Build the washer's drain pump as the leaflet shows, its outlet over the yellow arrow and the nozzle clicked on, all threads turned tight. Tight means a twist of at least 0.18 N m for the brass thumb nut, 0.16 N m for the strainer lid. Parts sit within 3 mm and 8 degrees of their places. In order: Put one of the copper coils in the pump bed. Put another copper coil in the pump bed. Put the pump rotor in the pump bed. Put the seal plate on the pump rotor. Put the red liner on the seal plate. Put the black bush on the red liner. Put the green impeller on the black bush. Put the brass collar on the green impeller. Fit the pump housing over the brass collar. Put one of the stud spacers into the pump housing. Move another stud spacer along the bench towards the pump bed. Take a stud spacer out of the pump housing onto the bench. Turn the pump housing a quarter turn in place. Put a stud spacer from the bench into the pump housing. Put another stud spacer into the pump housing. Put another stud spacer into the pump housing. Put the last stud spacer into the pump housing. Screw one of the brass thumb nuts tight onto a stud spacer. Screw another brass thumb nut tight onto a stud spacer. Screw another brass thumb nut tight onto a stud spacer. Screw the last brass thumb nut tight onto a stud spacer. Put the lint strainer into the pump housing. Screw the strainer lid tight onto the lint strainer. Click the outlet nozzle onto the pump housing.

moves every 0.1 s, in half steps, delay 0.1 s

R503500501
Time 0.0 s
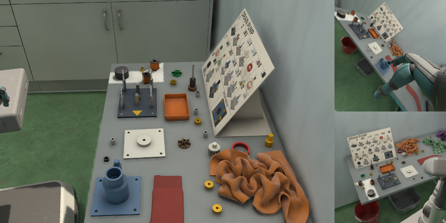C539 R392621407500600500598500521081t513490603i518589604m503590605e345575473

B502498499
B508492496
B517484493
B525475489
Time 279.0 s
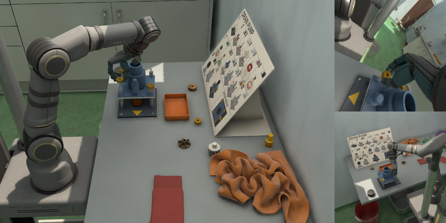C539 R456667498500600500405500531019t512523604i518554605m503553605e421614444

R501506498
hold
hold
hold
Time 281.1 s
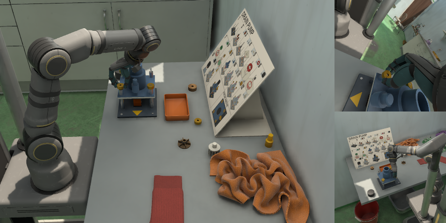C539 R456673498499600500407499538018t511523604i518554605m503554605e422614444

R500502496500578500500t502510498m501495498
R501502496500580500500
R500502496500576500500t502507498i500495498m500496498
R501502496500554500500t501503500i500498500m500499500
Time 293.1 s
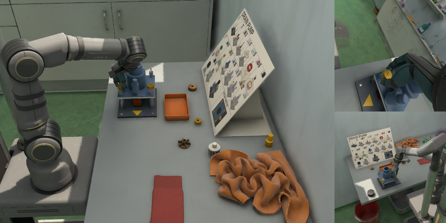C539 R456675499500600500447500585026t513520605i518559606m503559606e408612438

R499498497500400500500
R500496496500398500500t499504500i500496500m501496500
R501498496500422500500t499506500i500494500m501494500
R501498498499452502500t500506500i500494500m500494500
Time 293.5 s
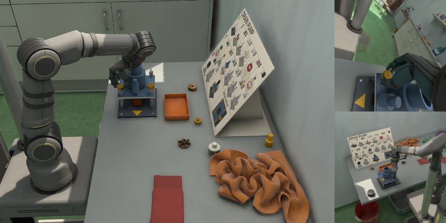C539 R456675498500600500414500551025t513521605i518558606m503558606e418613442

R501500498499476502500t500505499i499497499m500498499
R501500498500494500500t501515495i499491497m500495497
R501500498500536500500t501524490i499486494m500493496
R498498499500582500500t501525489i499485494m500492496
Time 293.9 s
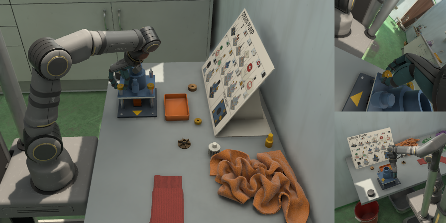C539 R456675498500600500405500531018t514524605i518554605m503554605e422615444

R497498501500616500500i499485494
R499498504500630500500
R500498504500632500500m501492497
R501496503502628501500t502525490
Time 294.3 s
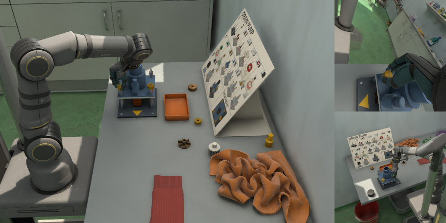C539 R455675498500600499436501576016t513524604i518553605m503554605e411612439

R501496503503594499500
R504496501503556499500t503520494i499490497m500494498
R504498501501528498500t503507498i500497499m500497499
R506498502500510500500t503499500i500501500m500499500
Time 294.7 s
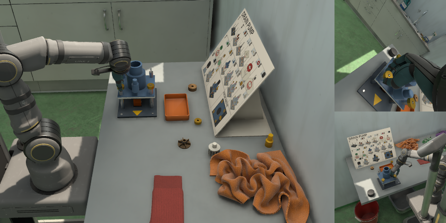C539 R455675499500600500489500599017t509524604i518552604m503555605e395613434

R504498500500474500500t503499500i500502500m500501500
R505498498500434500500t502499500i500503500m500502499
R503498497500404500500t501499500i500503500m500502499
R503500497500394500500
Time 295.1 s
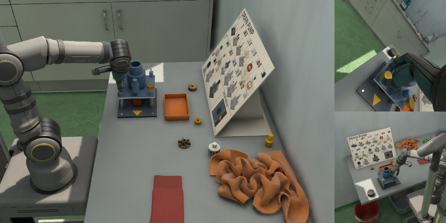C539 R455675499500600500480500598022t511521604i518554605m503556605e398612434

R503500497500390500500
R503500497500396500500t501501500i500499501m500498501
R501500496500422500500i500497501m500496501
R501500496499454502500t501500500i500496500m500496500
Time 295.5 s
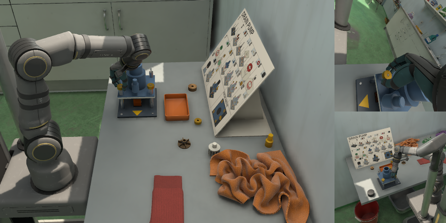C539 R456674498500600500426500568024t512520604i518556605m503557605e414612440

R501500498500478500500t501503500i499498500m500500499
R501500498500492500500t501511498i499494498m500498499
R501498498500528500500t501515496i499491497m500496498
R500498500500566500500t501516495i500489496m500495498
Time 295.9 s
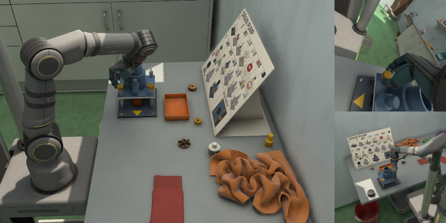C539 R456675498500600500414500550020t513523604i518555606m503555605e418613442

R500498500500596500500t501516495m500494498
R499498502500606500500t503518495i499489497m500493498
R501498503502610501500t505520493i498488496m501492497
R501498503502604501500t508523492i498487495m501492497
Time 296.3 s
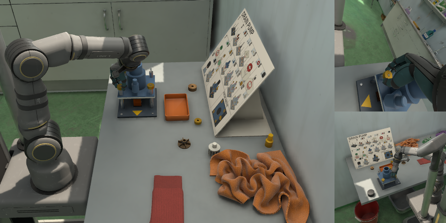C539 R455675498500600499444501583017t509524604i519552605m503555605e408612438

R504498501502580501500t509526490i498486494m501491496
R502498501500548500500t508520494i499489496m500493498
R502498501500524500500t504507499i500496499m500498500
R502498501500514500500t502499500i500501500m500501500
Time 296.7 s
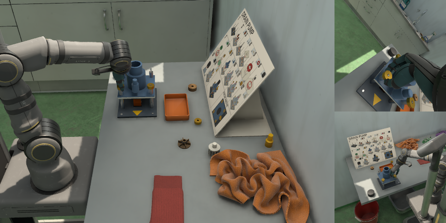C539 R455675499500600500490500599016t505524603i519552605m504554605e396612434

Rt502498500i500502500m500502500
Rt503498500i500502500m500503500
R501500498500502500500t502498500i500503500m500503500
Rt502499500i500502500
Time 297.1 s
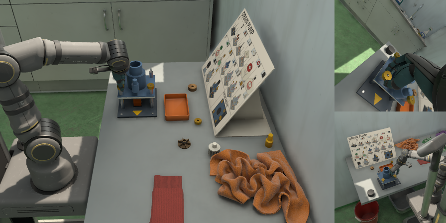C539 R455674499500600500496500600021t506521604i519554605m504556605e394613433

hold
hold
R499498497500470500500
R500498496500442500500
R502500494500418500500
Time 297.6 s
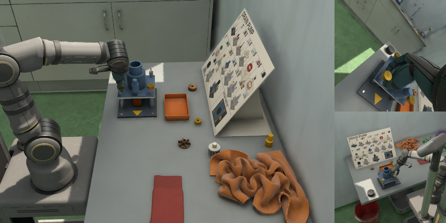C539 R455675499500600500493500600024t507520604i519556605m504558605e395613433

R502500494500412500500
R504500495500412500500t502500500i499502500
R502498494500416500500t505502501i499499500m500498500
R503500497500436500500t505504501i499496500m500496500
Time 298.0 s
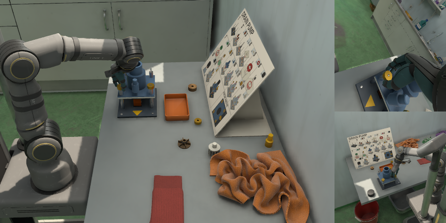C539 R455674498500600500447500585025t508520604i519556605m504558605e407612437

R501500496500460500500i499496500m500496500
R501500498500480500500t501505500i500501500m500501500
R501500496500494500500t501505499i500498499m500499499
R501500498500536500500t501514496i500491497m500495498
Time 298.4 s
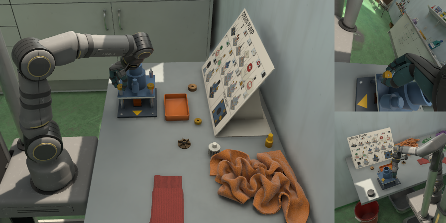C539 R455674498500600500424500565020t512523605i518555605m504556605e414612440

R500498500500582500500t502522492i499484495m500491497
R499498502500618500500t502524490i499483494m500490496
R501498503502624501500t504525490m500489496
R504498501502596501500t508525490i498487495
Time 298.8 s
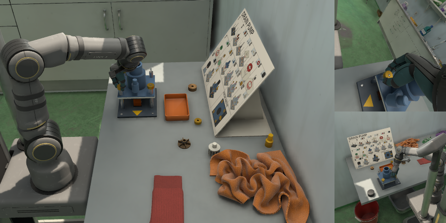C539 R455675498500600499451501587016t509525604i518551604m503556605e406612436

R506498502502558501500t508519494i498491497m501491497
R506498500500530500500t505506499i499498499m501497499
R508498501501516498500t503499500i500501500m500501500
R506498500501510498500t503498500i500502500
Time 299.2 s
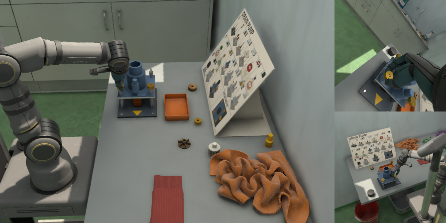C539 R454675498499600500492500600016t504525603i519550604m504557605e395613433

Rt503498500i500503500m500502500
Rt502498500i499502500m500502500
Rm500501500
Rm500499500
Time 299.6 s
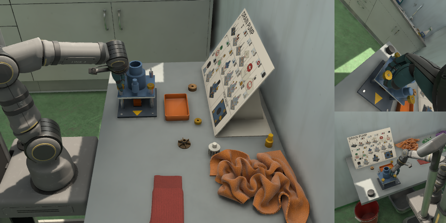C539 R455675498500600500496500600023t507521604i519555605m503559605e394613433

hold
R503490499
R503474499
R503452497
R506430496
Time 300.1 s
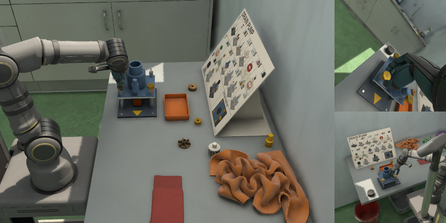C539 R455672499500600500496500600023t507521603i519555605m503558605e393613433

R518422492500506500500t502494501i500507501m500505500
R539426488500514500500t504494501i500509501m500506500
R561448481500526500500t504495501
R581478476499536502500t503497500i499504500
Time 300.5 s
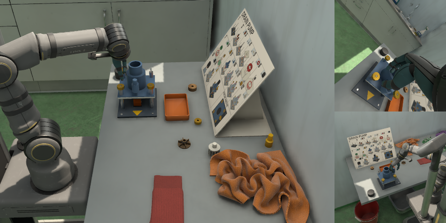C539 R459660497500600500501500600033t509516604i519561605m503563605e393613433

R593506472500544500500t502499500
R602528470500548500500
R606538467500548500500t501500500
R608542466500548500500
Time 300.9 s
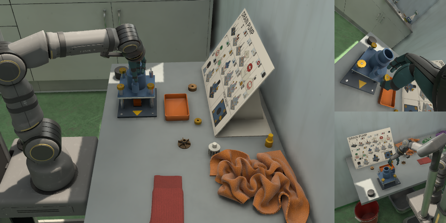C539 R474661493500600500526500597036t512515604i518564605m503564605e398612435

R608542466501548498500
R610542466501550498500
R609542468501550498500
R610542466501550498500
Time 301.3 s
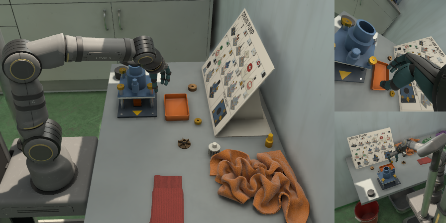C539 R493668487499600500552500586036t512515604i518564605m503564605e408612437

R610544466501548498500
R613548465501548498500
R605552469500546500500
R588556473500542500500
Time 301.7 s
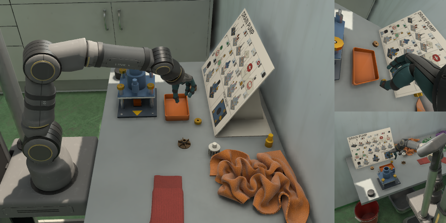C539 R511676482499600500574500568036t512515604i518564605m503564605e419613438

R564556480499534497500
R541554488499520497500
R522544494
R510532496
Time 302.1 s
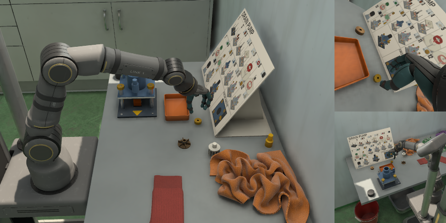C539 R522685479500600500585500553036t512515604i518564605m503564605e429616440

R503520497
R500512500
R500506500
hold
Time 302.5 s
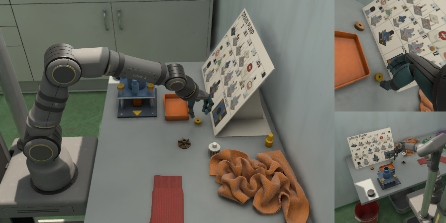C539 R523689478500600500585500553036t512515604i518564605m503564605e431617440

hold
hold
R500514500
R499526502
R499538502
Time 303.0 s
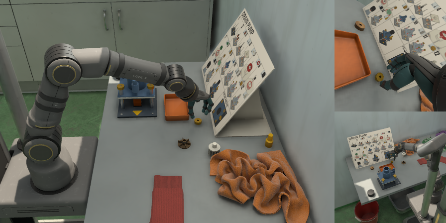C539 R523690479500600500585500553036t512515604i518564605m503564605e431617440

R499536502t500503500i500497500m500497500
R499534502t500508500i500495500m500491500
R500528500t500505500i500495500m500495500
R500518500t500504500i500495500m500495500
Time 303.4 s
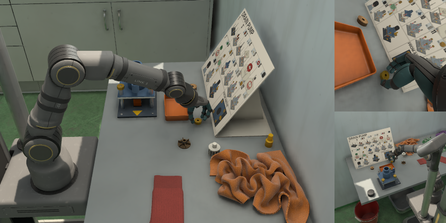C539 R522696479500600500585500553027t512519604i518560605m503559605e433618440

Rt500504500i500495500m500496500
Ri500495500
Rt500501500i500498500m500499500
Rt501505499i500497499m500499499
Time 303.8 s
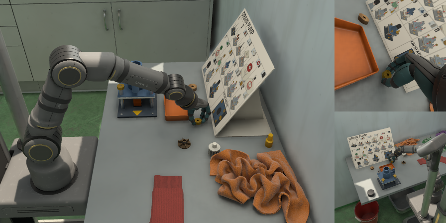C539 R522698479500600500585500553021t512522605i518556606m503555606e434618440

Rt501509498i500494498m500498499
Rt501510497
Rt501511497i499492498m500496499
hold
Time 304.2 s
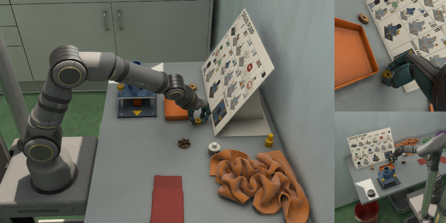C539 R522698479500600500585500553018t512524604i518555605m503554605e434618440

hold
R501480498
R497460501
R486434514
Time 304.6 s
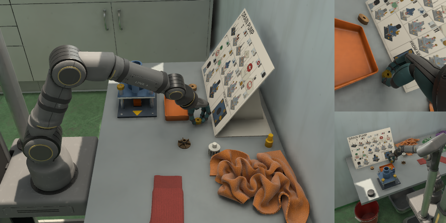C539 R522696479500600500585500553018t512524604i518555605m503553605e434618440

R473418530
R453418552
R435424571
R422438587
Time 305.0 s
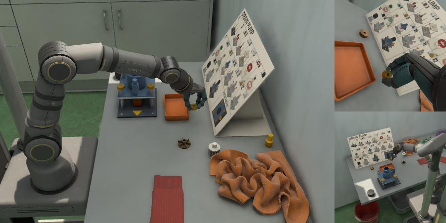C539 R517684485500600500585500553018t512524604i518555605m503553605e428616441

R416448593
R412454596
R412456596
R411456598
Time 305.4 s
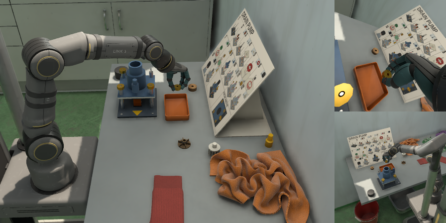C539 R503675501500600500585500553018t512524604i518555605m503553605e419613442

R414456597
R418462592
R426468584
R439482566
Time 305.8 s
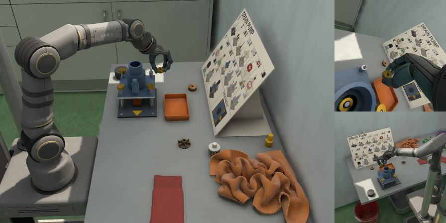C539 R489668517500600499585500553018t512524604i518555605m503553605e415613443

R457496548
R477508525
R489512511
R497510501502500501500
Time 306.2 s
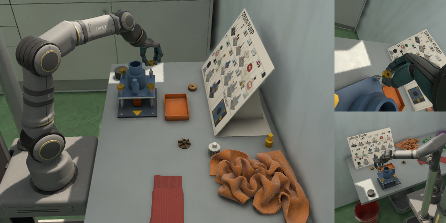C539 R481667525500600500585500553018t512524604i518555605m503553605e415613445

R501508498
hold
hold
hold
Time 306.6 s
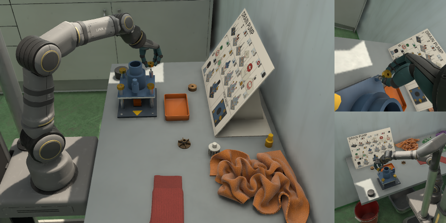C539 R481669526500600500585500553018t512524604i518555605m503553605e415613445

hold
R501504496
R502508494501500498500
R502512494
R501512496
R501514498
